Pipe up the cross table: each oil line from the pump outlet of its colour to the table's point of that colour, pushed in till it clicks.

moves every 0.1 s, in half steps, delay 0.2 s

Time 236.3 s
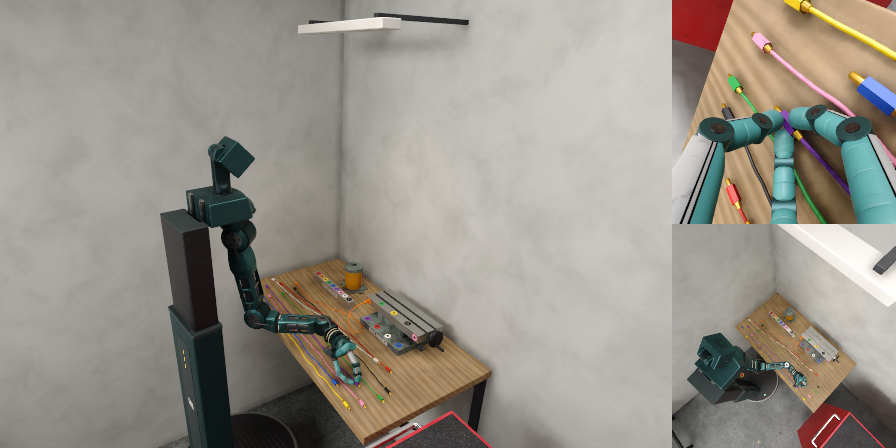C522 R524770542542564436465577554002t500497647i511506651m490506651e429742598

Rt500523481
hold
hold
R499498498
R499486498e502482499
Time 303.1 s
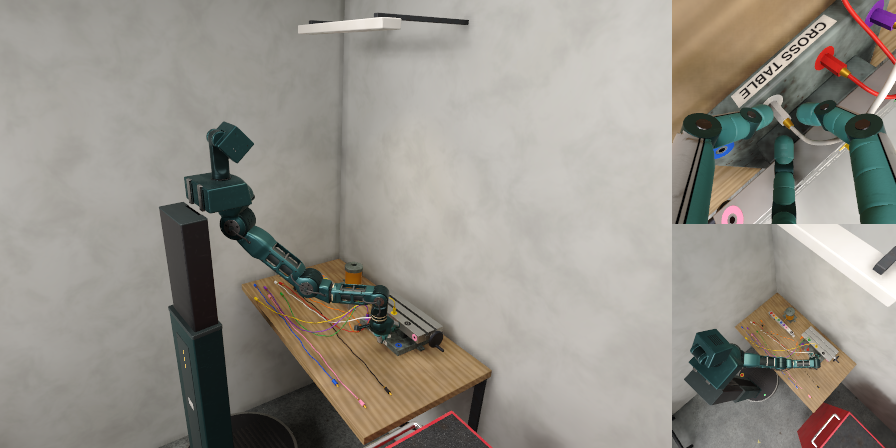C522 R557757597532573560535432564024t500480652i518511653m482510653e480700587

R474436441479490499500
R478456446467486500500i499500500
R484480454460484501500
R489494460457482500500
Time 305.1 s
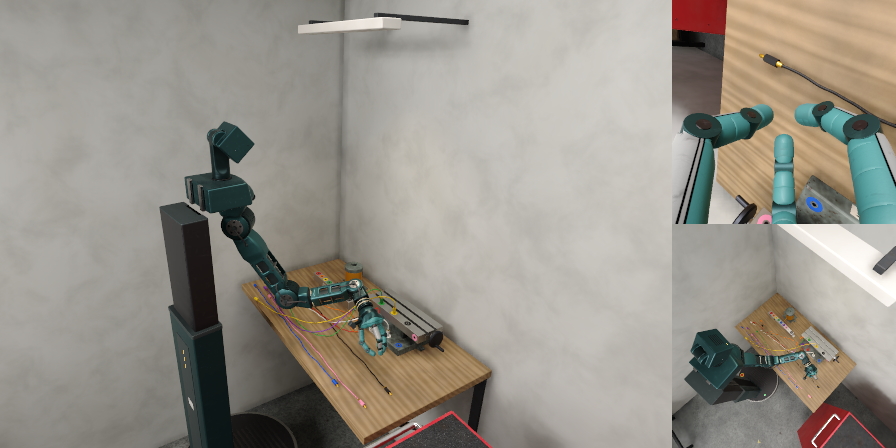C522 R544750553530579447478560577023t500480652i517510653m483510652e457720599

R495546458463482501500
R501550466478488502500
R506542478
R504522489499500498500
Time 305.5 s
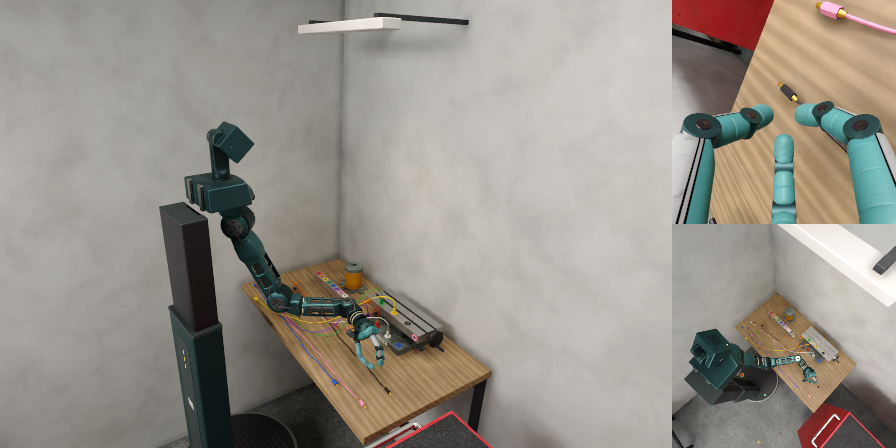C522 R543758544537565433468576557023t500480652i517510653m483510652e451723598

R500508497
hold
hold
hold
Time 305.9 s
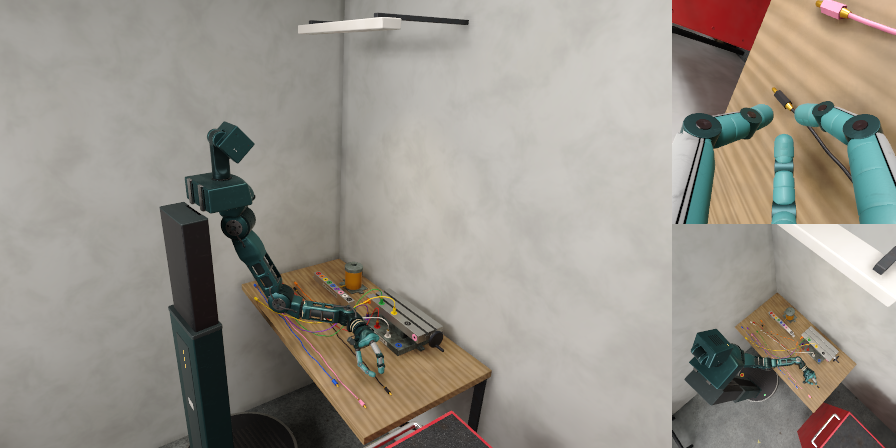C522 R544761543537564433469577556023t500480652i517510653m483510652e453722597

R510506484
R521512468
R524516463
R523518464500498500500
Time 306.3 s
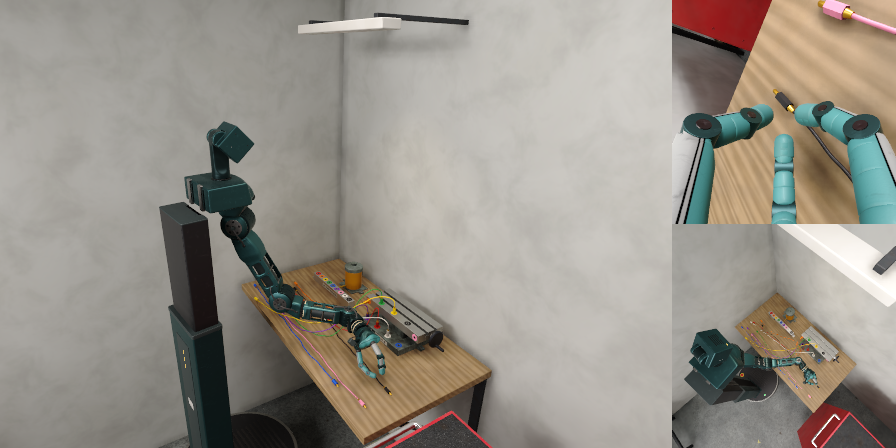C522 R546762540537564433469577556023t500480652i517510653m483510652e456721596

R519524470
R514530476
R510526487
R503516495
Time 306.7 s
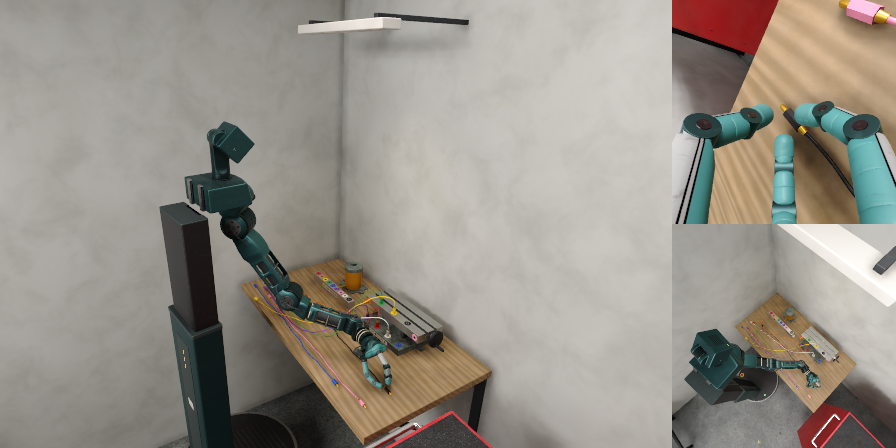C522 R550767533538564433468577556023t500480652i517510653m483510652e464715592

R500508500
R500504500
R500504500
hold
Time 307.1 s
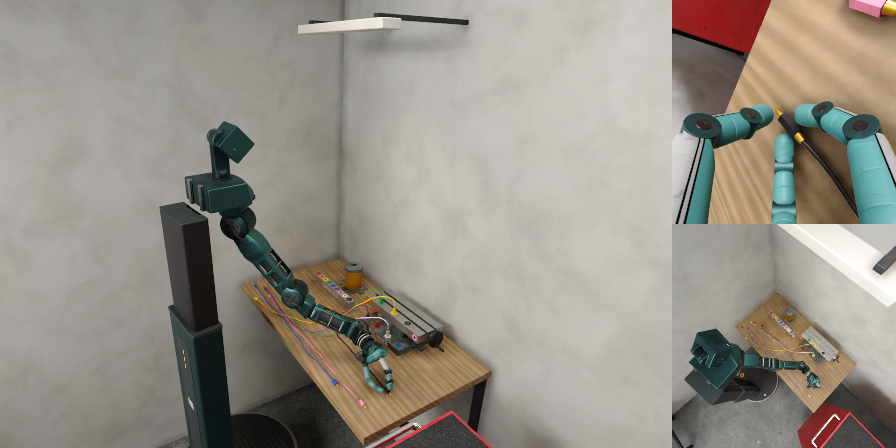C522 R550770533538564433468577556022t500480652i517510653m483510652e467713591

hold
R500506500t500505500i496498500m503498500
R500508500
Rt500505500i496498500m503498501
Rt500505500i496498500m503498501
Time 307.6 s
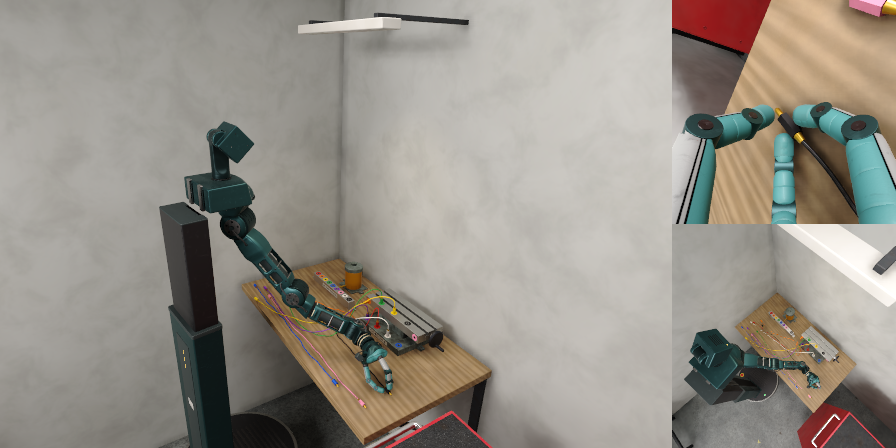C522 R551770533538564433468577556016t500484652i514508652m486508652e468712591

R497506500t500501500i499500500m499500500
Rt500509495i488493493m511494493
Rt500521486i472484478m527485479
Rt500531476i461478460m538478462
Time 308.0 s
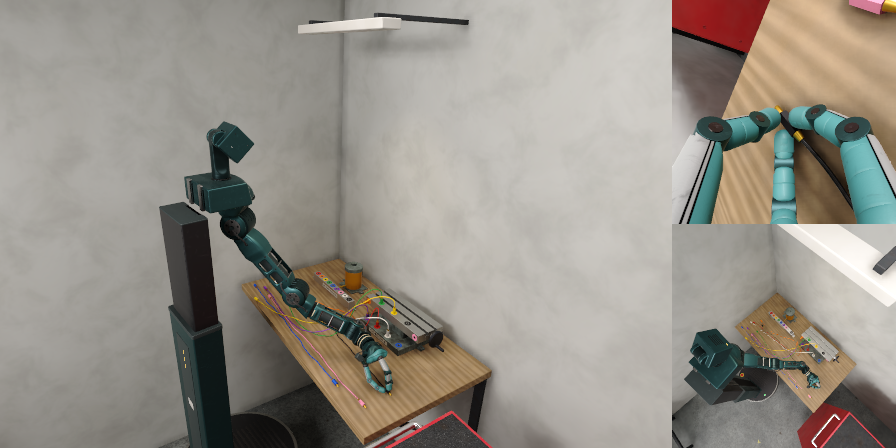C522 R551770533538564433469577556009t500489651i511507652m488507651e468712591

R498504501t500526478i461478457m539478459
Rt500521482
Rm538478460
Ri461478458
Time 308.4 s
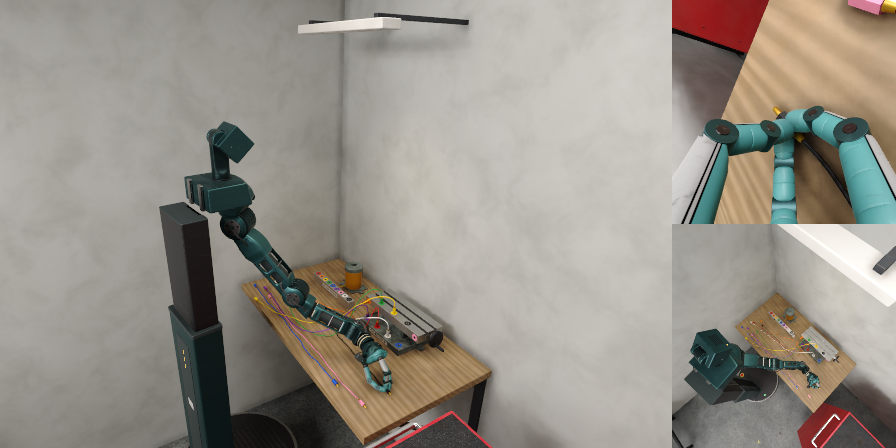C522 R551770533538564433468577556000t500501644i509505650m490506650e468712591

hold
R499500498
R499494498
R500482500t500519484
R500466500
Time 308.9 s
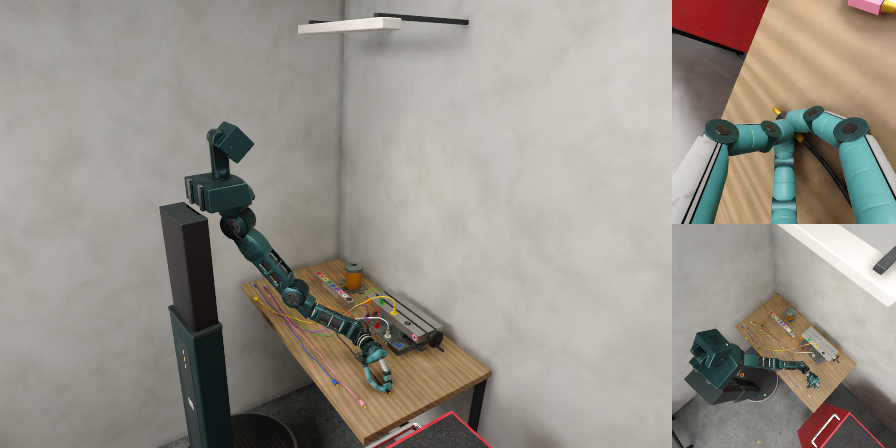C522 R550770532538564433468576556000t500501644i509505650m490506650e467713591

R502448506506506498500
R510430515517512492500
R517432528527518489500
R521450537535524486500
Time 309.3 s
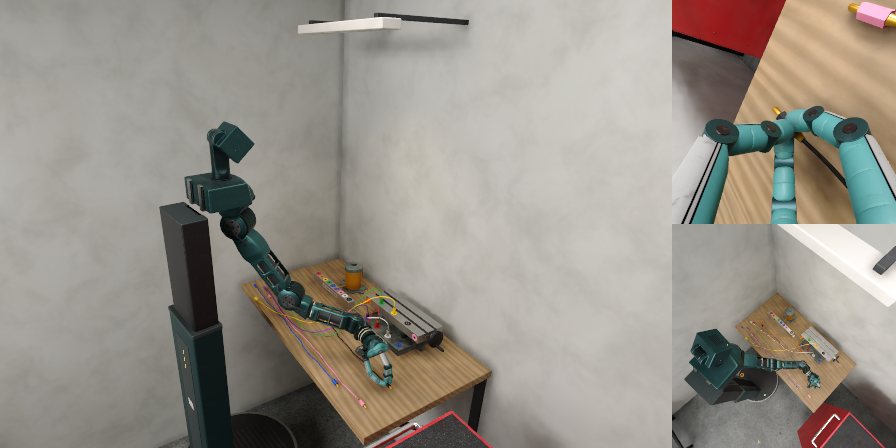C522 R551760534536567435473574561000t500501644i509505650m490506650e463716593

R523462543537526486500
R520468545539526488500
R517470548541526488500
R514470547541526488500
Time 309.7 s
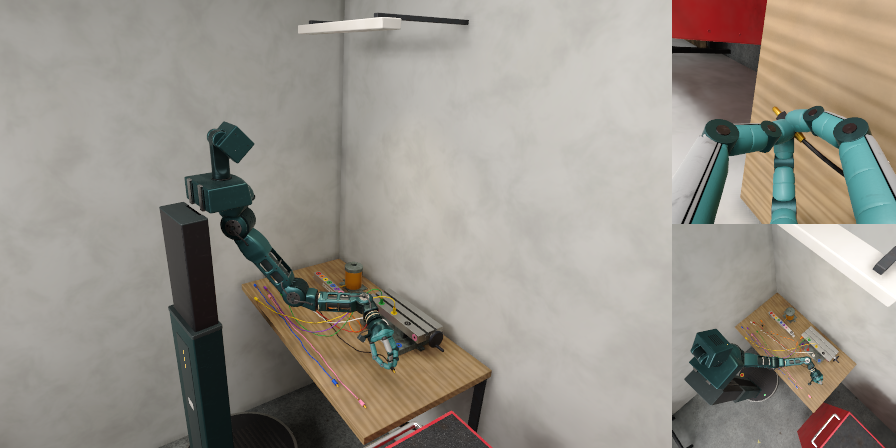C522 R556751543533579449492556582000t500501644i509505650m490506650e469712594

R514472547540526489500
R516474546540524489500
R517474545541524488500
R516476546543526490500
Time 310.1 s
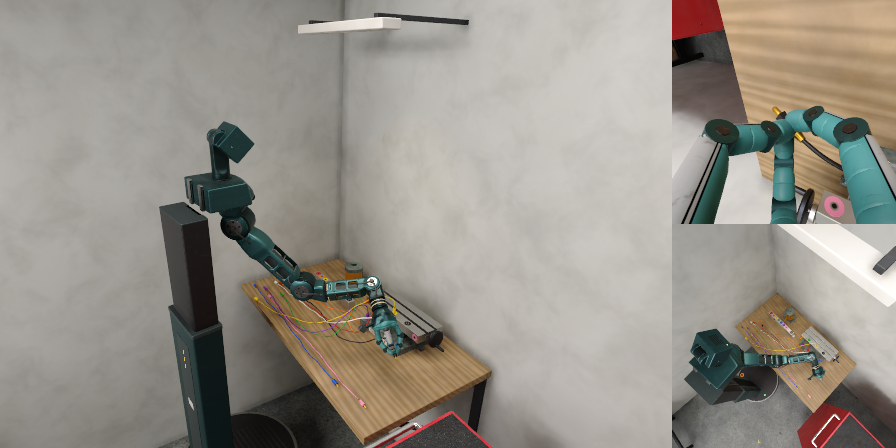C522 R559745554533589468513529595000t500501644i509505650m490506650e476705595

R516476546541526491500
R514476547541524491500
R514476547541524491500
R514476547541524491500
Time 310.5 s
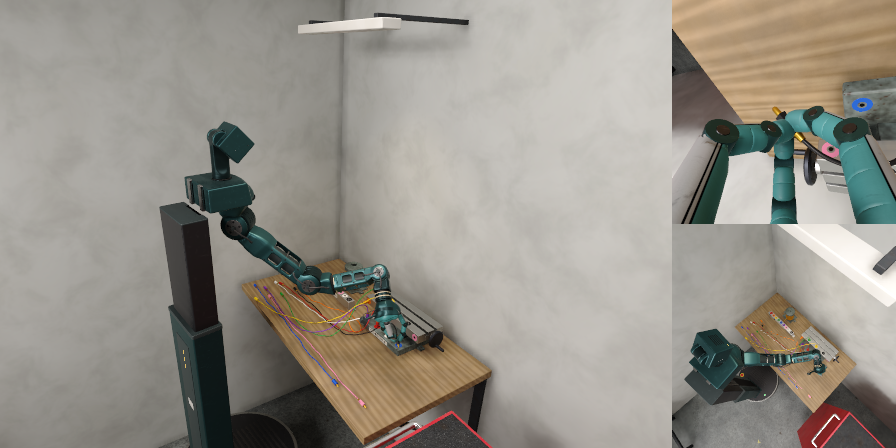C522 R562740564536593489532498595000t500501644i509505650m490506650e482699594

R514476547540524489500
R514478547541526491500
R514480547541526491500
R515482549541524491500
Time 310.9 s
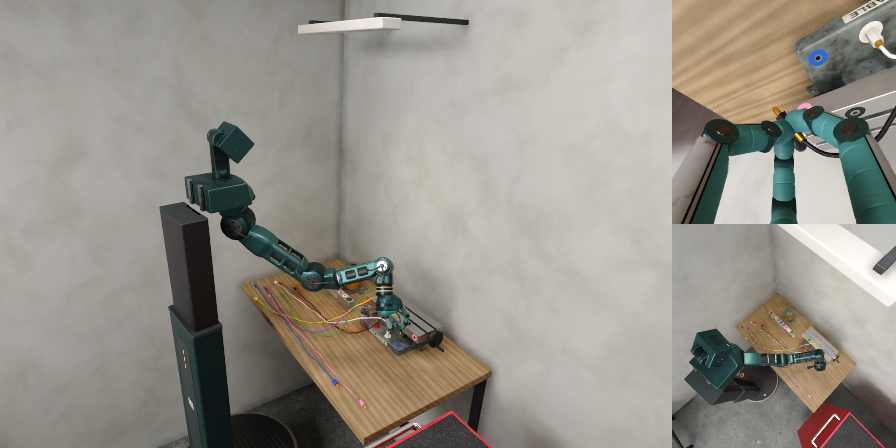C522 R565735575543590510547469582000t500501644i509505650m490506650e485694592

R515484549541524491500
R518486549542524492500
R521502550542524492500
R527522550541522491500
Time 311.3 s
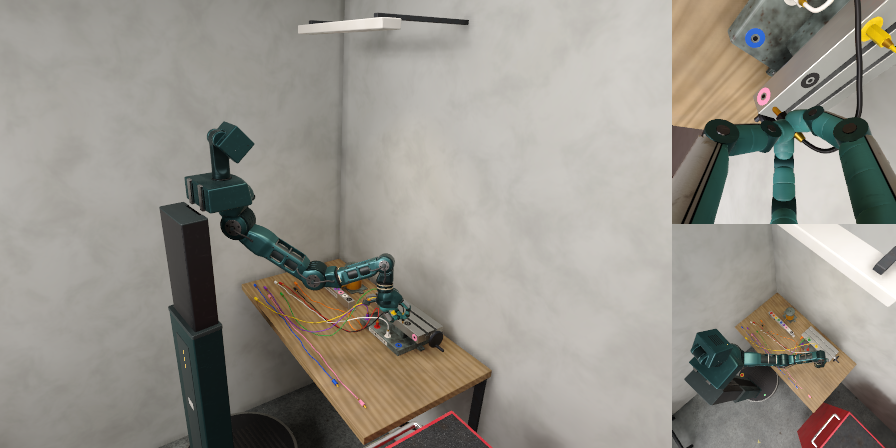C522 R569732586552581527558443559000t500501644i509505650m490506650e486693590

R525538542531516494500
R520542525516508498500
R511532511t500520483i461477457m539478459
R502516503
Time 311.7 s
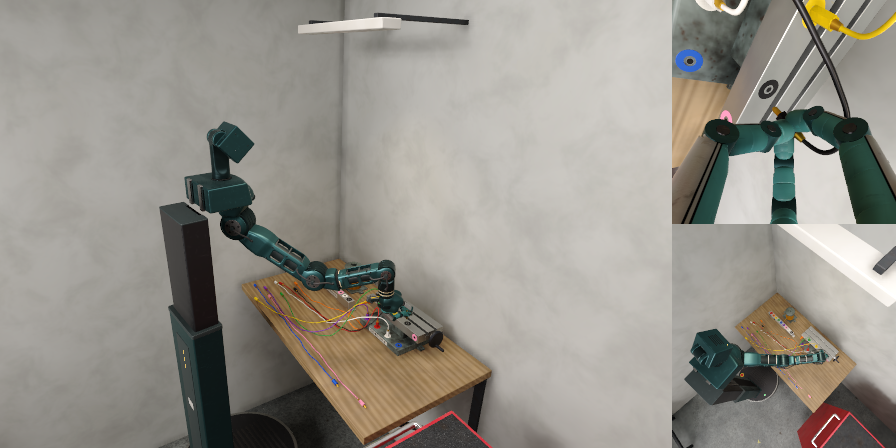C522 R574738595559572537561430538000t500501644i509505650m490506650e486693590

hold
hold
R500500500
R501504502
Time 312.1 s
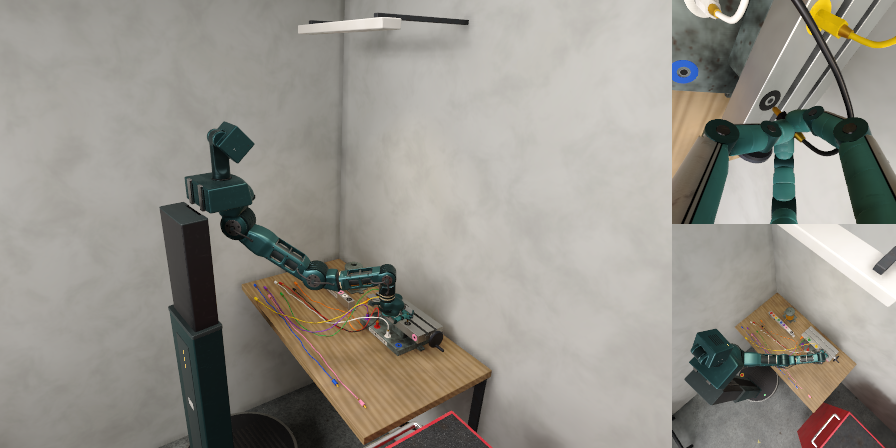C522 R575740596559572537561430538000t500501644i509505650m490506650e486693590

R505510503502500499500
R504512502
R501510502
R500508500
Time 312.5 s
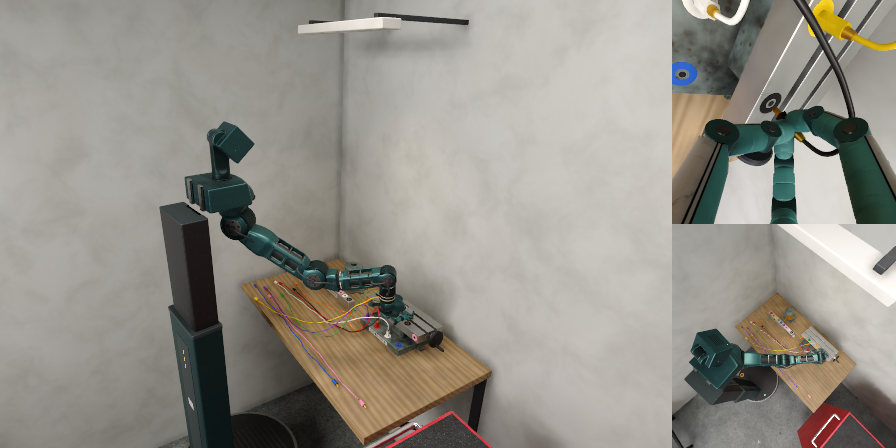C522 R575742596559571538561430537000t500501644i509505650m490506650e487692590

R498510501
R500510500
R500512500
R499516498
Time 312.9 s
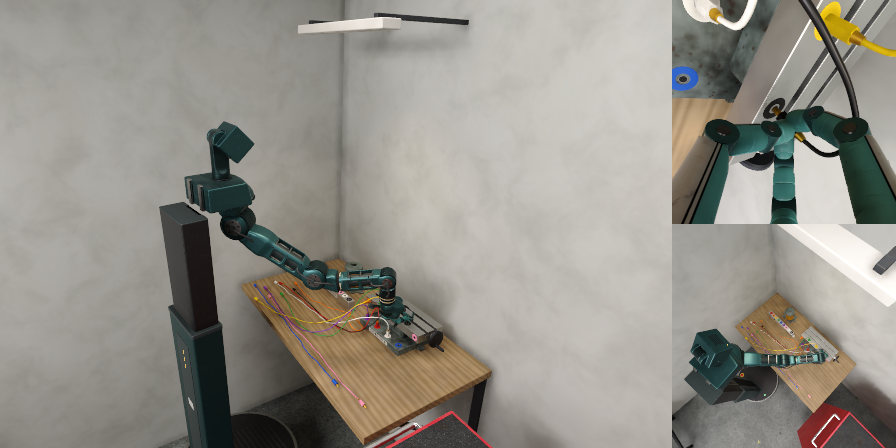C522 R575743596560571538560429537000t500501644i509505650m490506650e487692590

R500520500
hold
hold
R499508498t500519484i461477458m538478460
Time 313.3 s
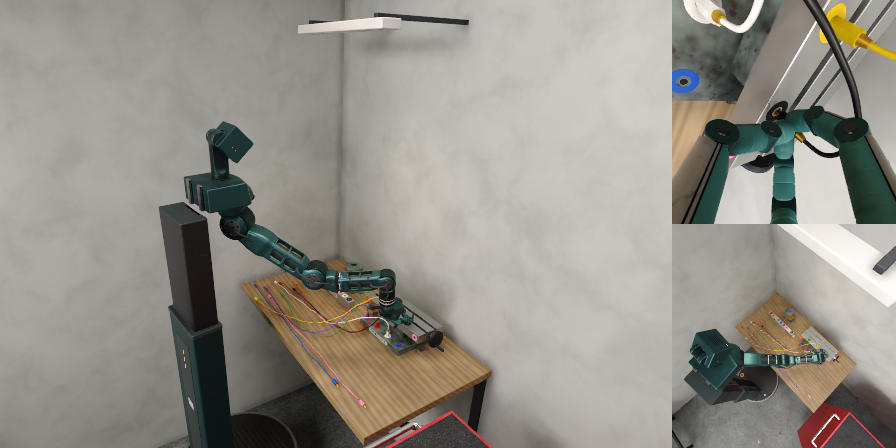C522 R576744596560570538560429537000t500501644i509505650m490506650e486692590

R499502498t500511492i469482472m530482473
R500502500t500493503i490494492m510494493
Rt500479508i507504501m493504502
Rt500479508i510506503m490506503
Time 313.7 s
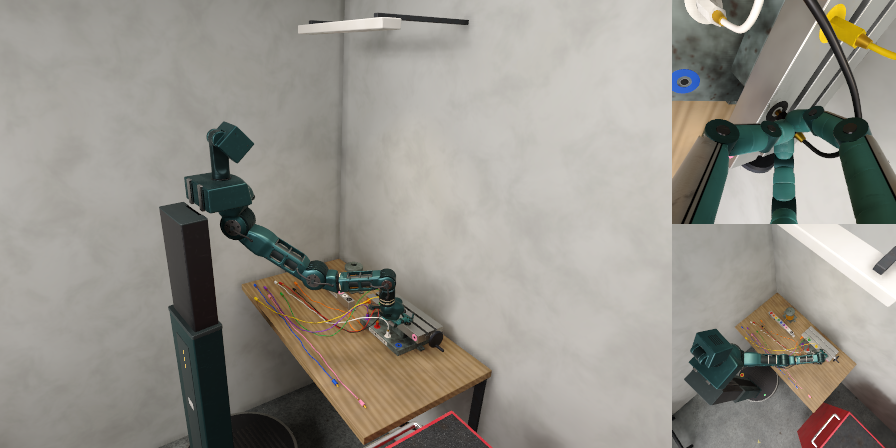C522 R576744596560571538560429537000t500500645i509505650m490506650e486692590

R500500500i511506503m489506503
R500492500t500493502m494504502
R500486500t500493502i502501500m499501500
R500482500t500494502
